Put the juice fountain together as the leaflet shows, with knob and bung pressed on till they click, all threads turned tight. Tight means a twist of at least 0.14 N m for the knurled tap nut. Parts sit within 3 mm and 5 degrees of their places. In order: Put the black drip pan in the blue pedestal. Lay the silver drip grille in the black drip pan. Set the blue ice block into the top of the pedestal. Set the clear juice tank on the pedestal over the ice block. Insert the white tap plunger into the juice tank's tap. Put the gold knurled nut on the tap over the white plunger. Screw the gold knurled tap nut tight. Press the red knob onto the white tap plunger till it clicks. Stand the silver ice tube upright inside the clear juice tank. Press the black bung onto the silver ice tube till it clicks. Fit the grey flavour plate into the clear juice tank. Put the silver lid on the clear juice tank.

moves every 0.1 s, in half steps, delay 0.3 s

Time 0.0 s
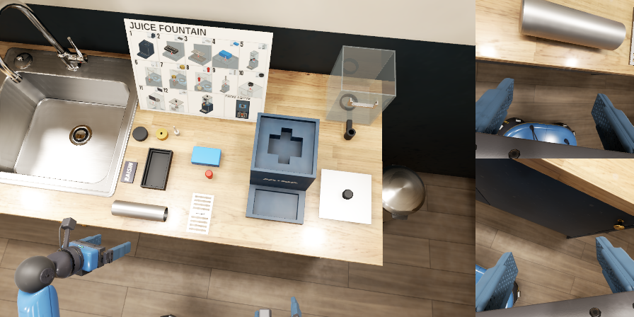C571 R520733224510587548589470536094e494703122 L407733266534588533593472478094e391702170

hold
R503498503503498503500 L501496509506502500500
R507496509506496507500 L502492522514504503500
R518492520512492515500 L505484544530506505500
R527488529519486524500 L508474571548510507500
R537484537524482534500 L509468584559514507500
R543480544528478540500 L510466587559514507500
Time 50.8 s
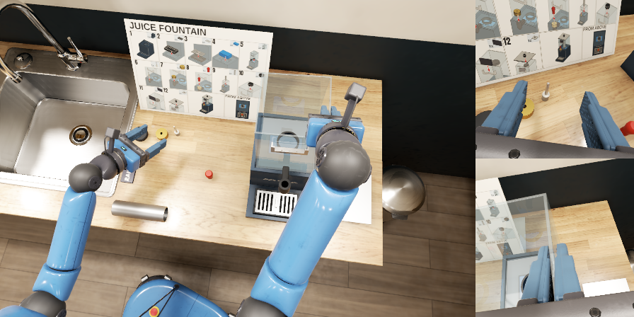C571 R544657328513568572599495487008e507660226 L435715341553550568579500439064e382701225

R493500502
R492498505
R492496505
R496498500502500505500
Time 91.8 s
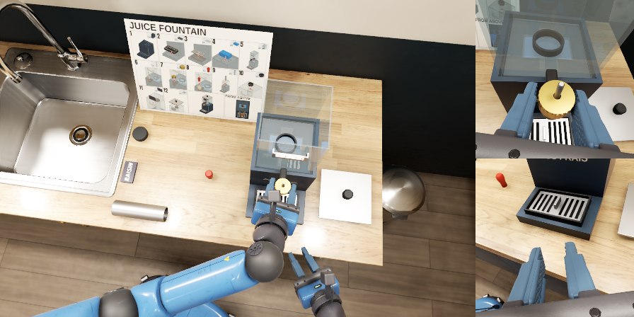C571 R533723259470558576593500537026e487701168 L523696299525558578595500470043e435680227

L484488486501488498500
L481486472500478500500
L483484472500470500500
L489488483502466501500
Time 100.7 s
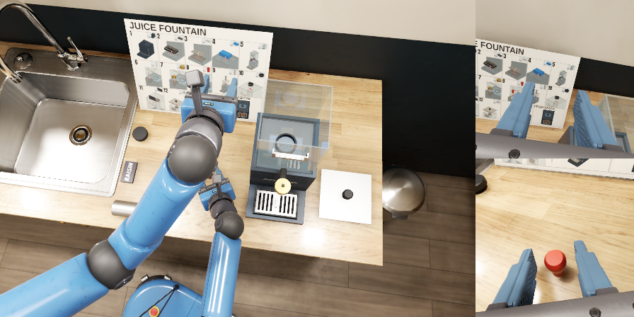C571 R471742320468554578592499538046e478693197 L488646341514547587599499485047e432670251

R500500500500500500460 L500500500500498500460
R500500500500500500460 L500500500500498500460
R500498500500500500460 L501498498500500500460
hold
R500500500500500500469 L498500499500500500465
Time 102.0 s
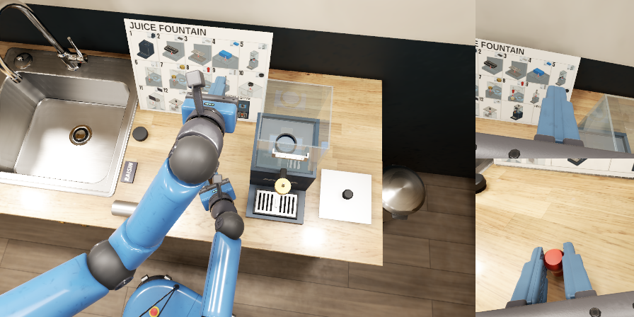C571 R471742320468555578592499538022e478694197 L489646341514547587599499484000e433669252

R529414474500502500500 L578524501500518500500
R540402466 L551530500501512498500
R549398460499504502500 L522526499
R553398460499506502500 L504516500500502500500
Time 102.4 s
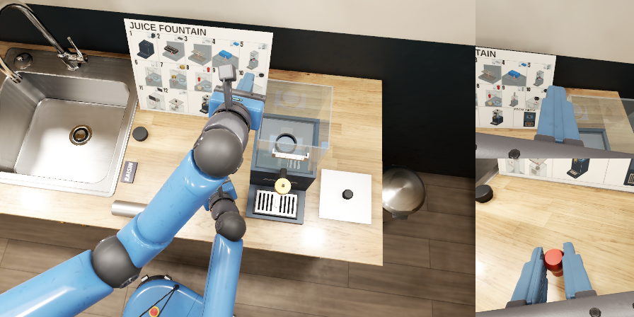C571 R473730318469555578593499538022e479696192 L507646342525547585596500472000e439662253

R560400460500506500500
R566402460500506500500
R571404463499508502500
R577408465499510502500
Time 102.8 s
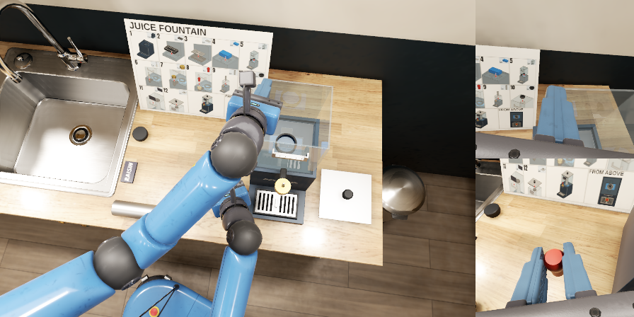C571 R483711310471555579594500535022e481697189 L512651342528547584595500469000e439662252

R582412469500510500500
R586420476500510500500 L498500499
R589436484498510499500
R579460493498508499500
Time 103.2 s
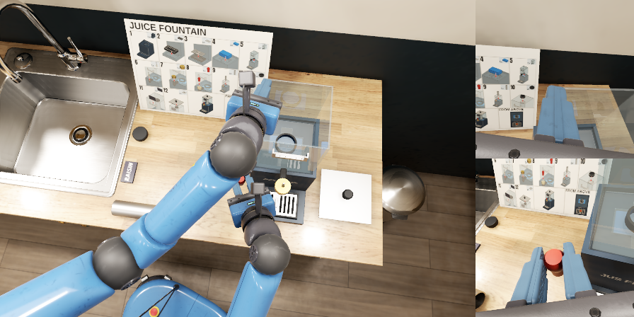C571 R501687301476555580596501528022e488695191 L512651342528547584595500468000e439662252

R559488501500506500500
R537506503500504500500
R516512502
R502508501
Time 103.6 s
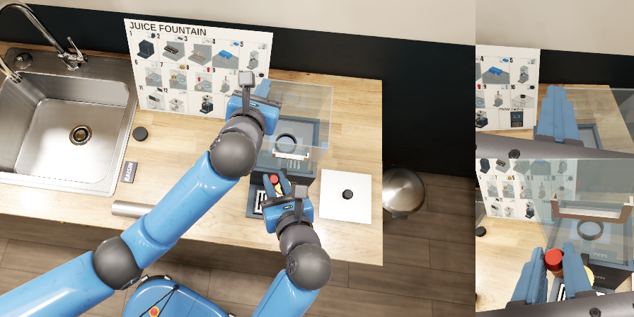C571 R517676298481555581597501522022e495691195 L512651342528547584595500468000e439663252

R498504499
hold
hold
hold
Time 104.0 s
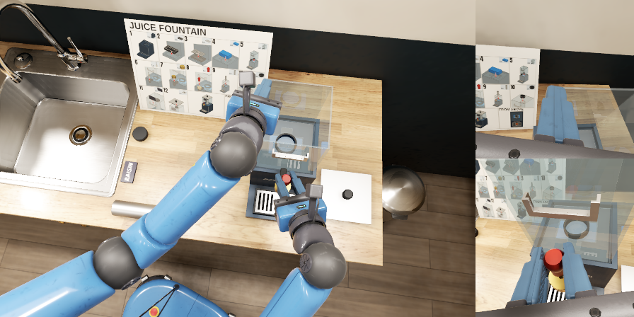C571 R522678299482555581598501521022e497691195 L512651342528547584595500468000e439663252

R500502500 L500502500
R500504500 L500506500
R499506502 L500510500
R500508500503500499500
R500510500 L500504500
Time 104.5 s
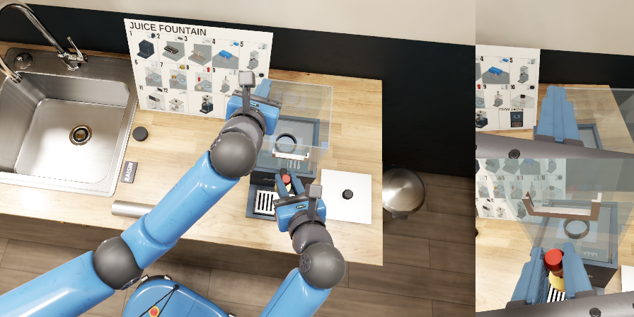C571 R522679299482555581598501521022e497691195 L512652342528547584595500468000e438663252

R500510500 L500504500502500501500
R498510499
R498510499 L500504500
R500508500
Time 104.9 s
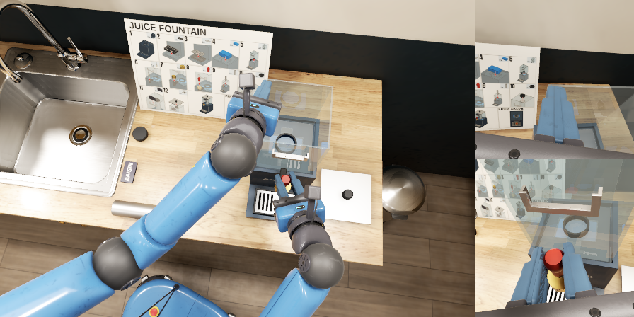C571 R522680299483555582598500521022e496692194 L512653342528547584595500468000e438663252

R500504500
hold
hold
hold
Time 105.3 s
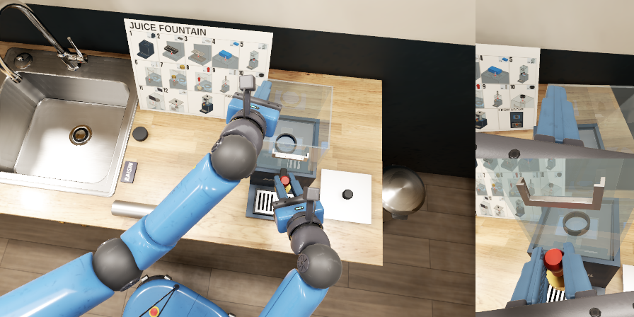C571 R522682299483554582598500521022e496692193 L512653342528546584595500468000e438664251

hold
R502502501
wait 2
R501508503 L501510503
R500514504 L500516504
R500522506 L502524505497500501500
R499530508 L504528508
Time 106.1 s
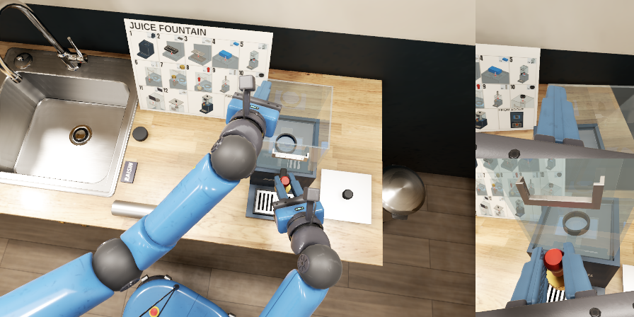C571 R522682299483554582598500521022e496692193 L512653342528546584595500468000e438664251

R500536511 L505532510
R500538511
L504534512
hold
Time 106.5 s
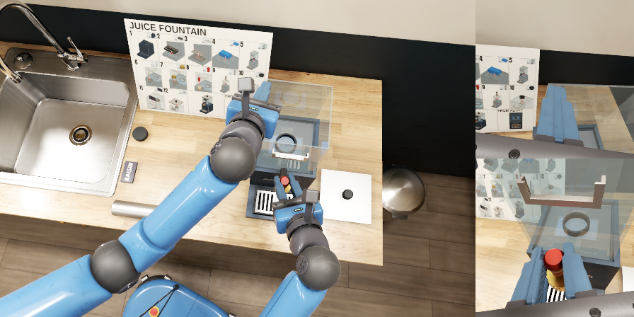C571 R522683299483552584598499520022e495693192 L512653342529544585595499468000e438664251

hold
hold
R501530509 L505522508
R502520505 L504512506
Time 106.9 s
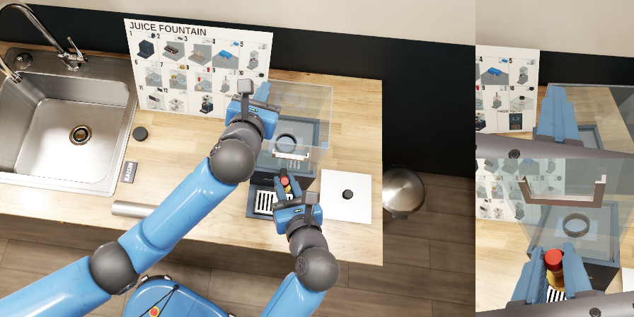C571 R522683299484552584598498520022e495693192 L511653342529544585595499468000e438664251

R503510503 L502500505
R502502501 L502490501
R500500500 L501488498
hold
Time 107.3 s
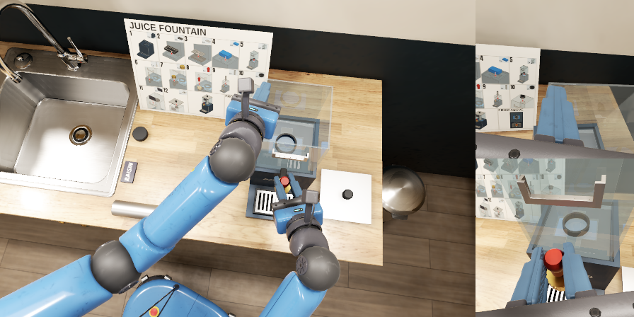C571 R522683299483553583598499521022e495693193 L511653342528546584595500468000e438664251

hold
hold
hold
R500500500500500500500
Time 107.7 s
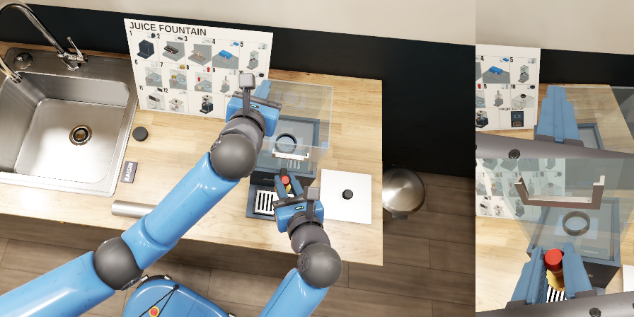C571 R522683299483555582598500521022e496692193 L511652342528547584595500468000e438663252

R501500498 L499500502
hold
hold
hold
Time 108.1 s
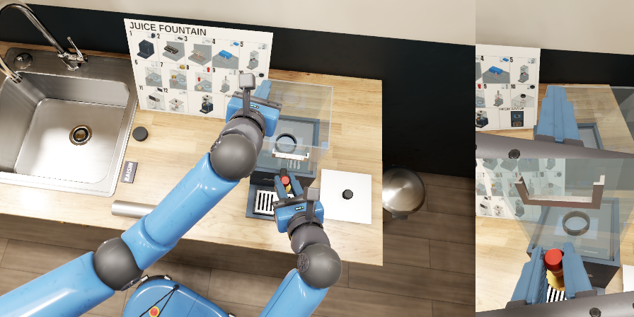C571 R522683299483554582598500521022e496692193 L512652342528547584595500468000e438663252

R500500500500500500518
hold
hold
L500500500
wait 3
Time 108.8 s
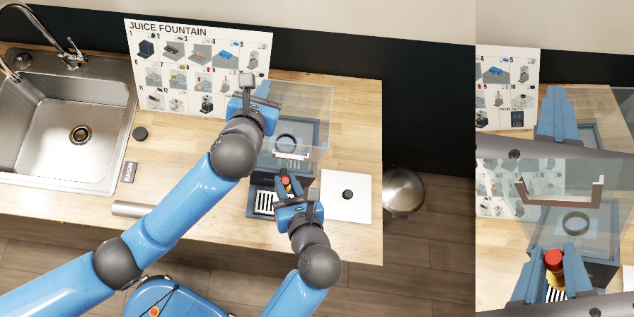C571 R522683299483554582598500521031e496692193 L511652342528547584595500468000e438663252

hold
hold
hold
R499498497
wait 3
R500496494500500500530 L498492499
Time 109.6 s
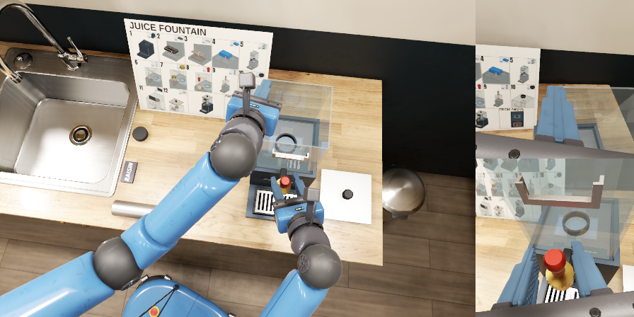C571 R522683299483554582598500521040e496693193 L512652342528547584595500468000e438663252

R501490485 L494486500
R498486470500498500500 L473488503496496500500
R491486454500494500500 L449500505491490501500
R468498443502484501500 L423522508489484502500
R442514442504474501500 L403546509488480504500
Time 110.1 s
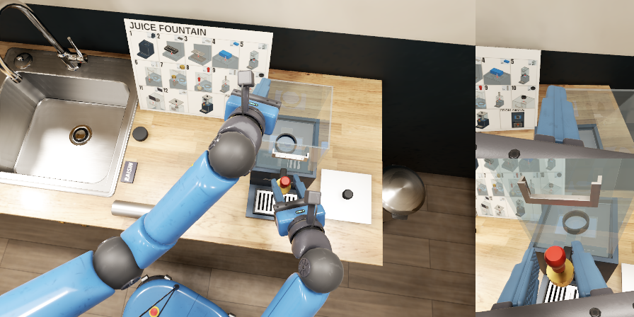C571 R522681296483554582598500521046e496693192 L510650342528547584595500469000e439663252

R416538452504462501500 L395566512488478504500
R394554465506454502500 L395576512489480502500
R384564485505450504500 L395582512489480502500
R383568499503450503500 L398584511491480501500
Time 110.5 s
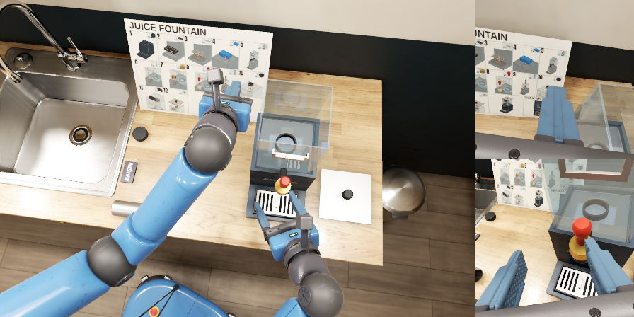C571 R511684283467552579592500539070e491697183 L490659344514556582599500483000e430670253

R384570508503450503500 L401586513491480501500
R386570513502450505500 L402588511491478501500
R389570517502452505500 L402586511491478501500
R391572517503452503500 L402586511491478501500
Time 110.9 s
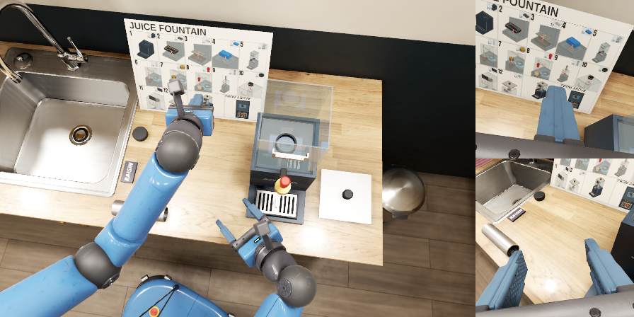C571 R485699282439549562571500570070e485699180 L467678346502562579600499498000e418681250

R392572515503454503500 L401586508490478498500
R396572515502456505500 L401588508490478498500
R404568511500460504500 L401586508492478499500
R416560507501464503500 L403584509492478499500
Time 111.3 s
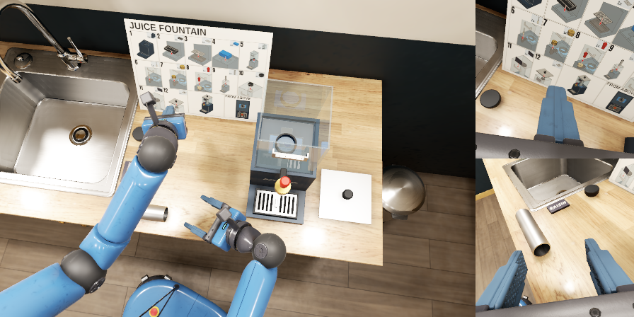C571 R464713285421546540545500589070e484698185 L448694348491566574599500512000e410687248

R441542504502474501500 L409576509492478497500
R465524502500486500500 L419568506492480497500
R485510501500494500500 L442548502494486500500
L464528499496492500500
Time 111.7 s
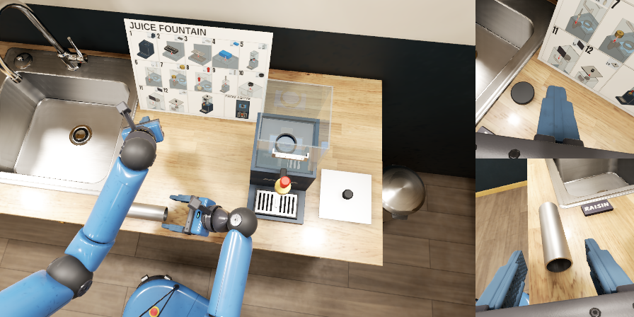C571 R444727287411542516518500598070e481693198 L427713350480572567596500529000e400692245

L485510501498496499500
L496502500
hold
hold
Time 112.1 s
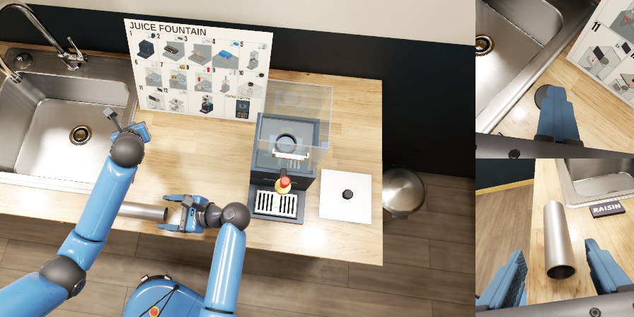C571 R441729287410542512513500599070e480691202 L415723351475574562593500537000e395694244

R500500500
hold
L501498498
hold
L501498498
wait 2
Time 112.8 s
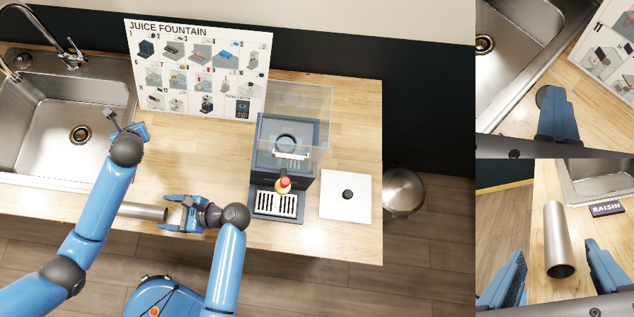C571 R441729287410542512514500599070e480691202 L415723351475574562593500538000e395694244

R494508500
R487516501
R480528503
R475536505
R477538504
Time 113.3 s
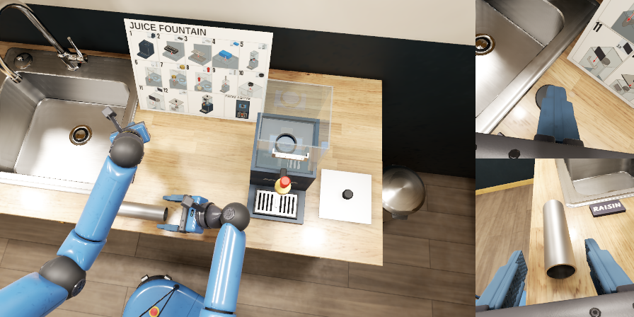C571 R440730287410542512513500599070e480691202 L415723351475574562593500538000e395694244

R484534503
R491532501
R496528500
R498522499
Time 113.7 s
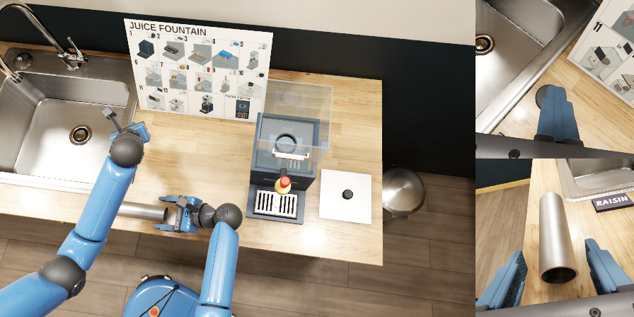C571 R435739288410542512513500599070e478689205 L415723351475575562593500538000e395694244

R498514499
hold
hold
R500500500
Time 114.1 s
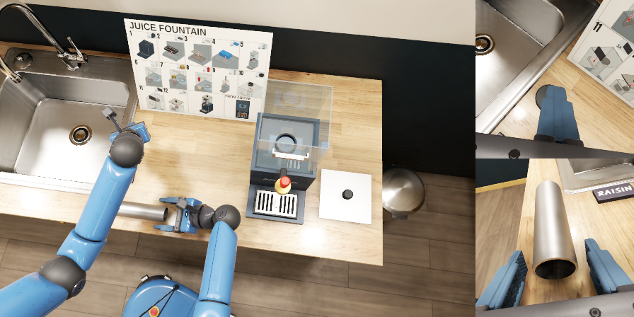C571 R434744288410542512514500599070e478687208 L415723351475574562593500538000e395694244

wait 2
R500500500500500500460
R500500500500500500460
R501498498500500500460
R501498498500500500460
R500500500500500500460
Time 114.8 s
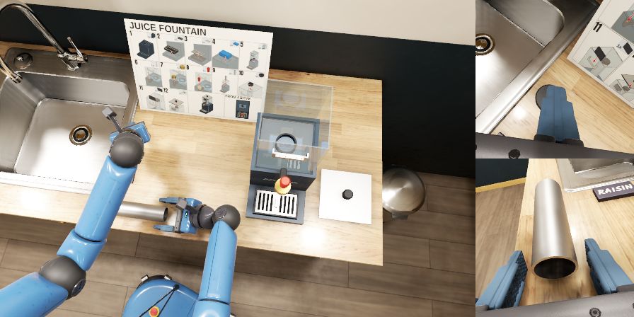C571 R434744288410542512514500599070e478687208 L415723351475574562593500538000e395694244

R500500500500500500490
R500498500500500500490
R500492500500500500490
R502482501
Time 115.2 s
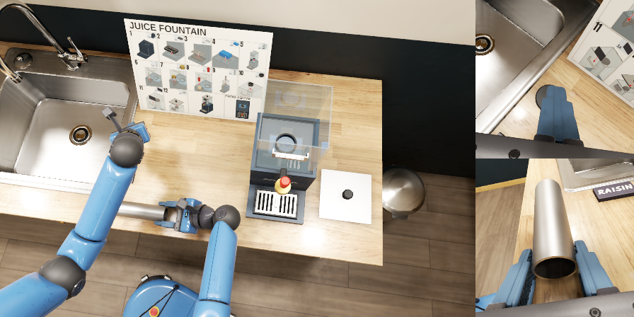C571 R434744288410542512514500599047e479687208 L415723351475574562593500538000e395694244

R511466506510496497500
R521454512521492491500
R537450520532488482500
R551452523543484475500
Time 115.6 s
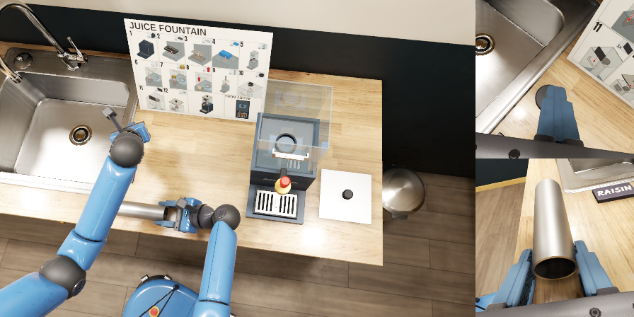C571 R435742288411543512513499599047e479688206 L415723351475575562593500538000e395694244

R557452523552480470500
R558450522553478466500
R563442519554480464500
R565430520554482464500
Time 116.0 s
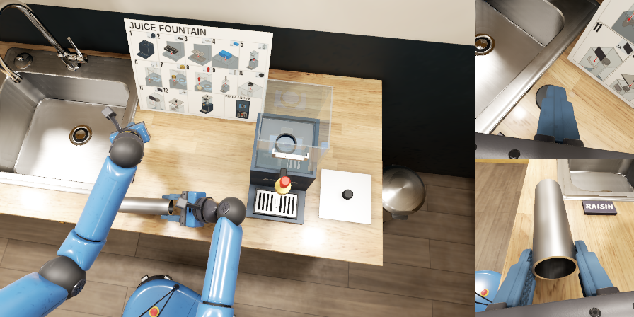C571 R444731293417553516500471596047e480689205 L415723351475574562593500538000e395694244

R565416520552484464500
R565404520551488466500
R563392519550492469500
R561386519545496472500
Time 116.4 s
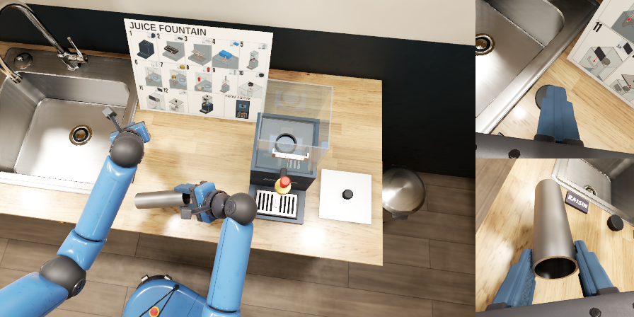C571 R456720297429565528477442578047e482690203 L415723351475575562593500538000e395694244

R556380516541500475500
R552376515541502477500
R548372514537502480500
R549372512535504481500
